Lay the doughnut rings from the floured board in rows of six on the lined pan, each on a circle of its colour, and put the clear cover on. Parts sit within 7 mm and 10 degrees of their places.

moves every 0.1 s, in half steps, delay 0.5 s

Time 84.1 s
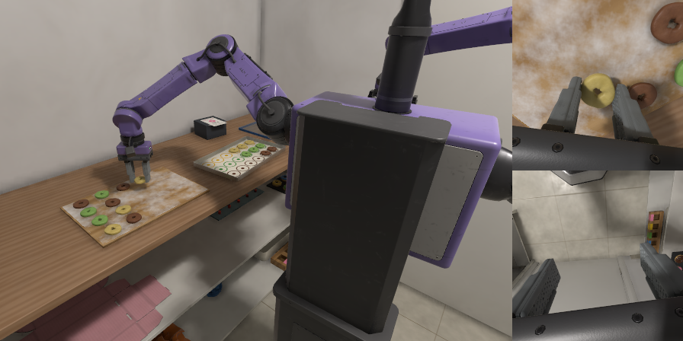C528 R598570455500600500418500557094e647500389 L410622465499600500400499495038e480525477

L607500621502530499500e582490515
L607504621501530497500e576496513
L607506621499530498500e573502512
L607506621499530498500e569508512
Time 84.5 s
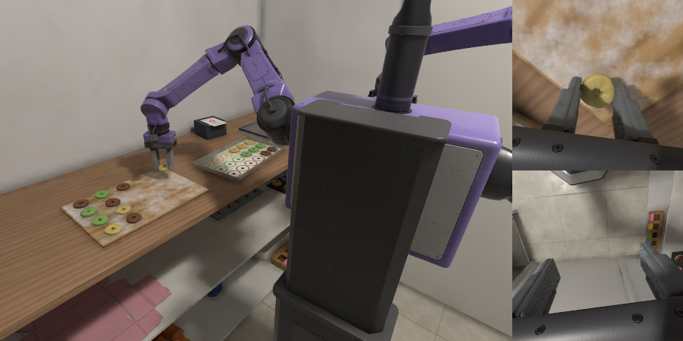C528 R598570455500600500418500557094e647499389 L426620483499600500401499511038e495520482

L607506621500530500500e564510510
L607506623502528499500e559514510
L606508619502528499500e553520511
L597508610502530499500
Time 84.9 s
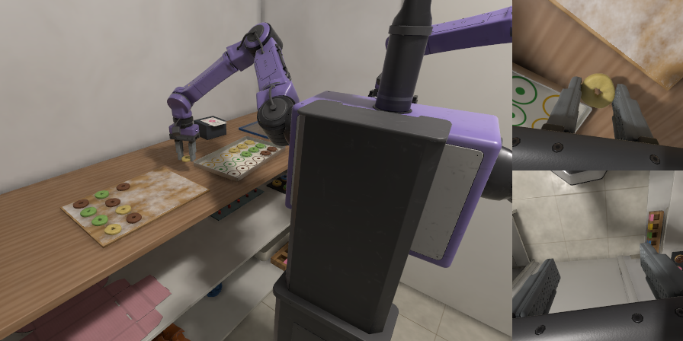C528 R598570455500600500418500557094e647499389 L442620502500600500404500526038e508518485

L585508596500528500500
L564506573500524500500
L546504551500518500500
L526502529
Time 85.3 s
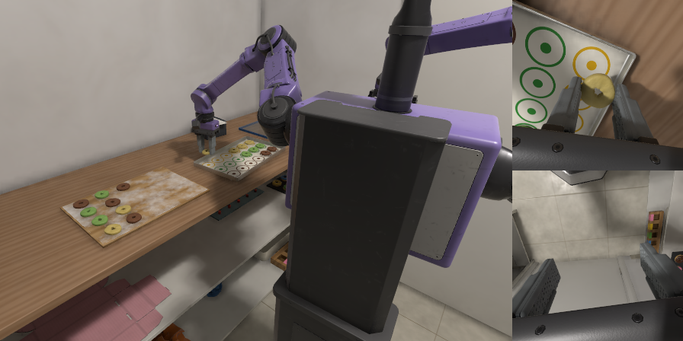C528 R598570455500600500418500557094e647499389 L458621520500600500409500541038e519519486

hold
L505500506502502499500
hold
hold
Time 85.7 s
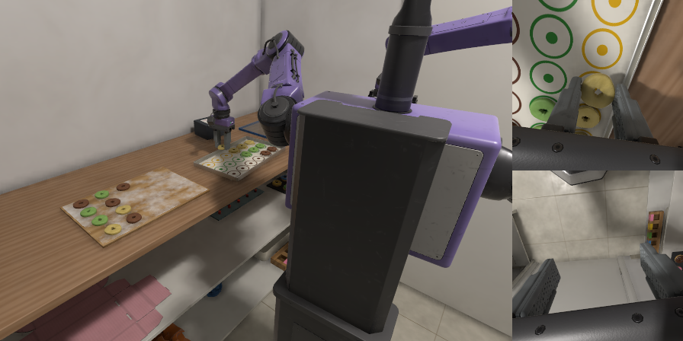C528 R598570455500600500418500557094e647499389 L471622535499600500416500554038e525522488

hold
L499522498
L499542498e496526513
L499554498
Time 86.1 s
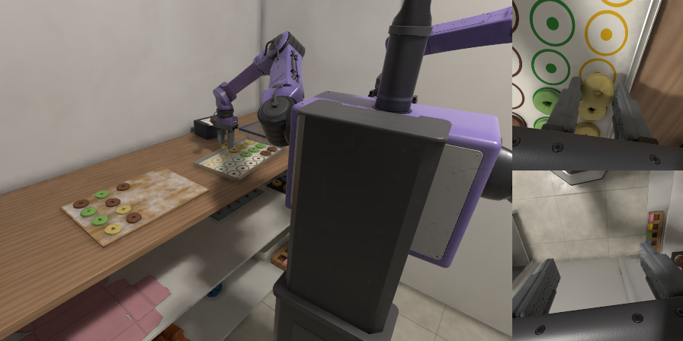C528 R598570455500600500418500557094e647499389 L473622537500600500417500556038e526523488

L500550500
L500534500
L500520500500500500515
L500510500
hold
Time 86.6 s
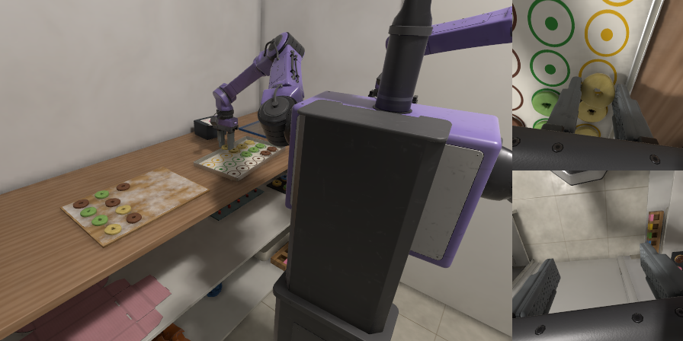C528 R598570455500600500418500557094e647499389 L473625537500600500418500557038e525524489

hold
L499498498
L498482496
L491464491
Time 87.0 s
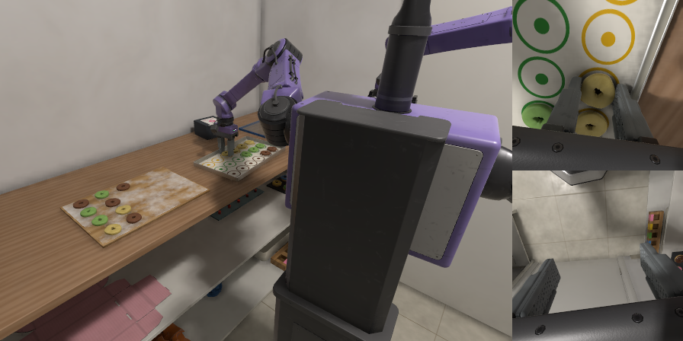C528 R598570455500600500418500557094e647499389 L473631537500600500418500557038e524528491

L476448479
L458440461e491462482
L431446439e477462482
L413458421e462466483
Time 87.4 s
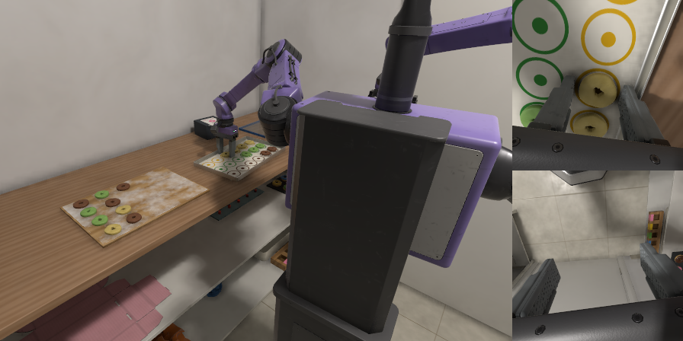C528 R598570455500600500418500557094e647499389 L473632537500600500417500556053e524529491

L397474409e448474486
L392484403e439480486
L389492402e434488489
L388496400e429492489
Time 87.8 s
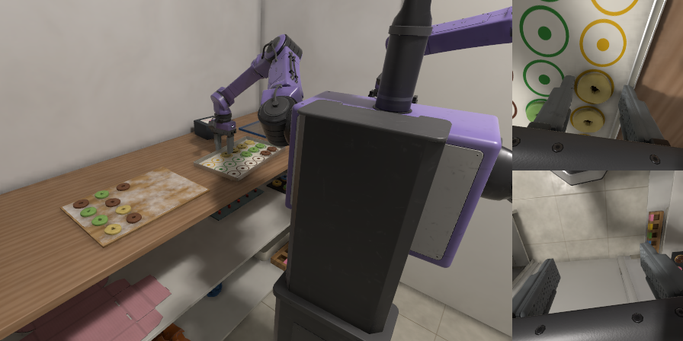C528 R598570455500600500418500557094e647499389 L470626535500600500417500556053e524524489

L390498399e425498489
L390500399e423502485
L390502399e420508485
L389502402e417512482
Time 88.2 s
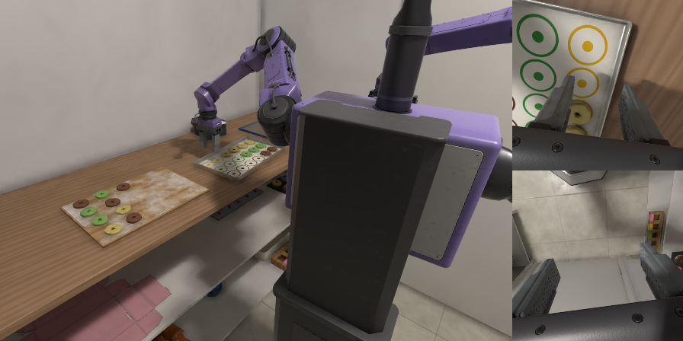C528 R598570455500600500418500557094e647499389 L456620523500600500418500557053e517520487

L389504402e416518480
L389504402e414522477
L390506399e412528473
L389506402e413534470
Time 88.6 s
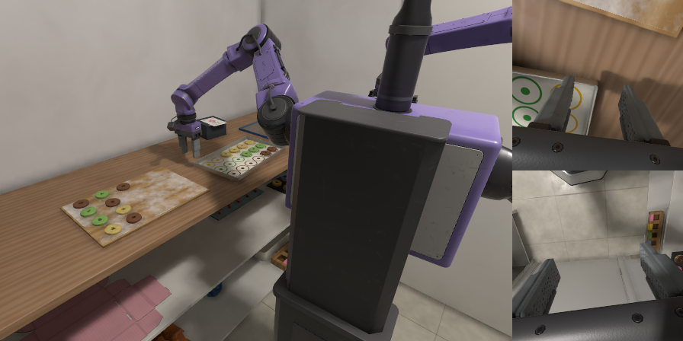C528 R598570455500600500418500557094e647499389 L439619508500600500417500556053e506519485

L390506399e414540468
L392508403
L400508410
L413508421
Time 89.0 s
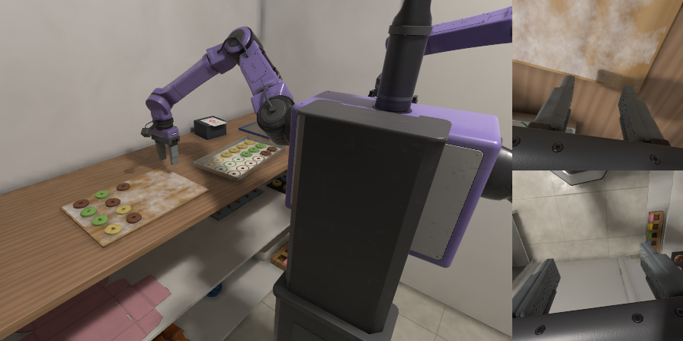C528 R598570455500600500418500557094e647499389 L422620493501600500417500557053e493521482

L433506440
L453504457
L474502475
hold
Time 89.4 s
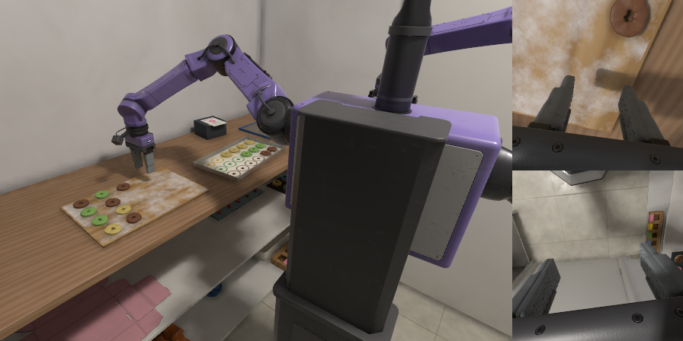C528 R598570455500600500418500557094e647500389 L405621478501600500417500556053e479526477

hold
hold
hold
L501520502
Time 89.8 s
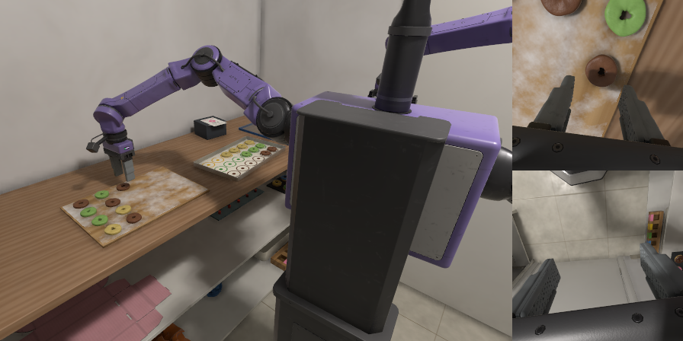C528 R598569455500600500418500557094e647500389 L393622467501600500418501557053e469533472

L503540505
L505550504
L502546504
L501532502
L500522500
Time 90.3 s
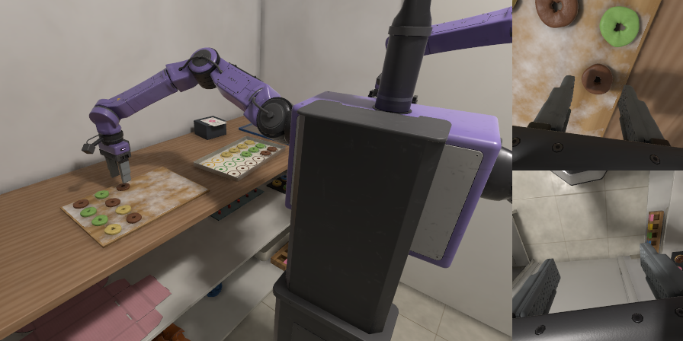C528 R598570455500600500418500557094e647500389 L391622466500600500418500557053e468534472

hold
hold
hold
L500500500500500500482
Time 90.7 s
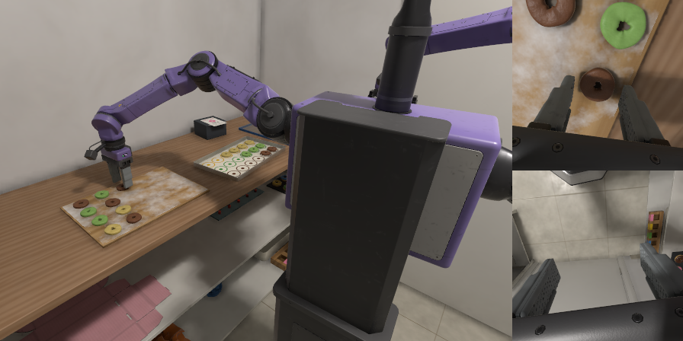C528 R598570455500600500418500557094e647500389 L392628466500600500418500557053e467536471

hold
hold
hold
L502496499
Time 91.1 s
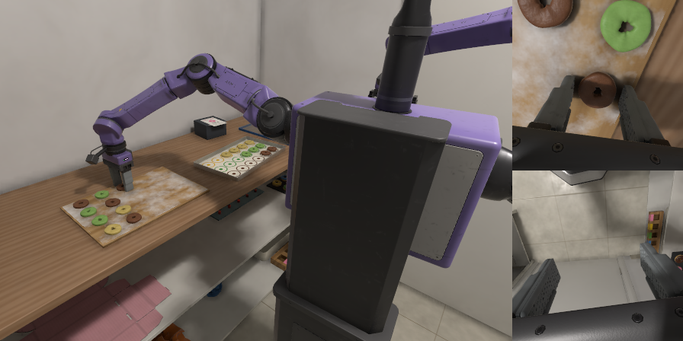C528 R598570455500600500418500557094e647500389 L392631466500600500418500557053e466537471

L505482502
L512466505
L531450518
L554442531
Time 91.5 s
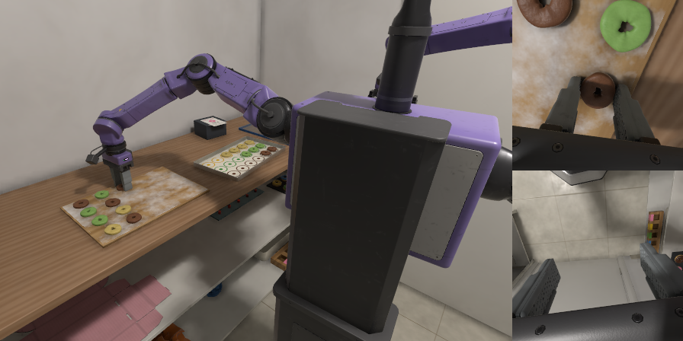C528 R598570455500600500418500557094e647500389 L392631466500600500418500557039e466538471

L584450547
L607462560e589434538
L622476568e599438539
L628486571e604446537
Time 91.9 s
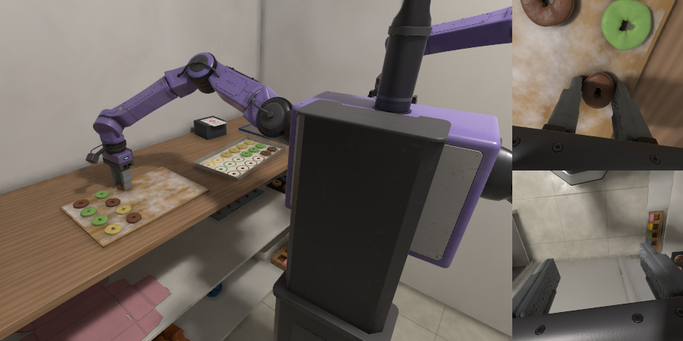C528 R598570455500600500418500557094e647500389 L392629467500600500417500556037e467536472

L631492572e605452530
L633496571e605458525
L633498571e604464519
L633498571e604468514
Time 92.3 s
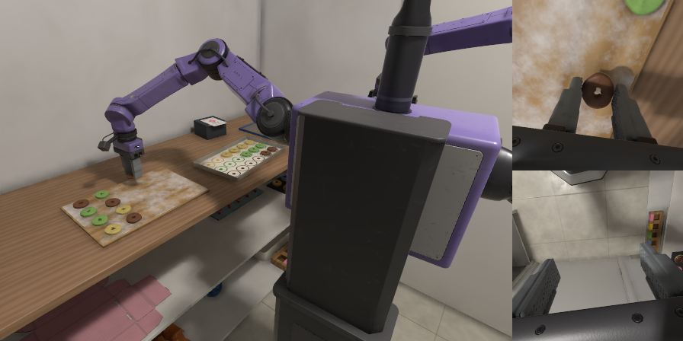C528 R598570455500600500418500557094e647500389 L402621472500600500417500556036e476527475

L631500572e604474510
L632500574e602478506
L631500572e602484502
L631500572
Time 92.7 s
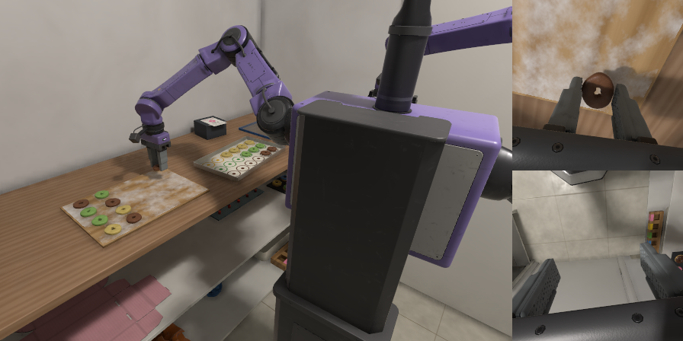C528 R598570455500600500418500557094e647499389 L422620483499600500417499556036e492519480

L631502572
L631502572
L631504572e591500489
L631504572e588506489
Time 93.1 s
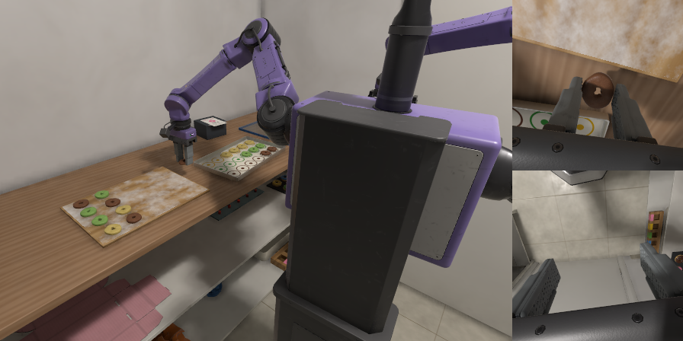C528 R598570455500600500418500557094e647499389 L442619494499600500417499556036e509514482

L629506573e586510488
L631506572e579512487
L631508572e573516485
L628508571e567518486
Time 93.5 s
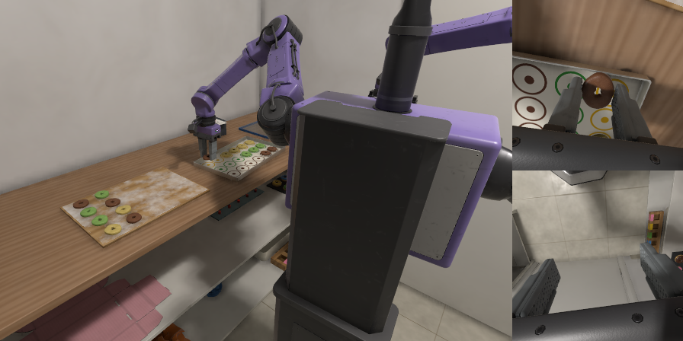C528 R598570455500600500418500557094e647499389 L462620505500600500417500556036e523512482

L619508565e559520488
L603506557
L580506542
L556504530
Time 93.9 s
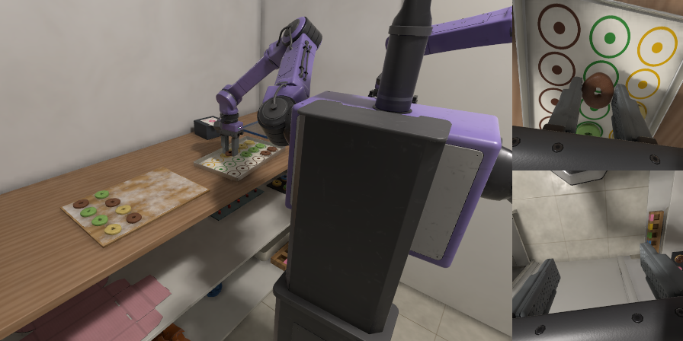C528 R598570455500600500418500557094e647499389 L482620516499600500417500556036e537514480

L531502518
hold
L506500504
hold
